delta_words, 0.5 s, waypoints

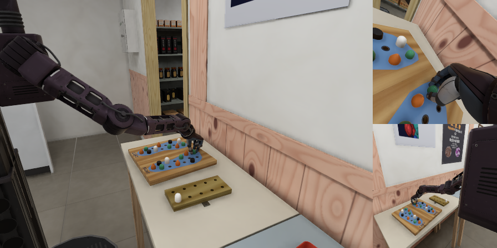R 27 456 900, 1 100 1, 63 -1 78, 11, tips 13 26 104, 20 48 105, 5 51 105, -9 36 47, -18 35 42. Camera 491, -1 33 94, 100 2 0

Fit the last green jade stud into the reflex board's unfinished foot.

R near 1 tipnear 1 tipleft 1 close 11t500499500i500501500m500501500r500499500l501499501
